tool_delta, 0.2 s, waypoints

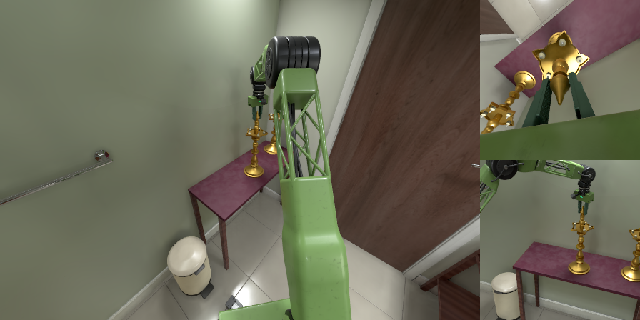R 104 395 983, 0 100 0, -86 0 -51, 31. Base. Head -9 35. Camera 1504, 0 58 81, 100 0 0

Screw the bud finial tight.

R500500500500500501510 E501500
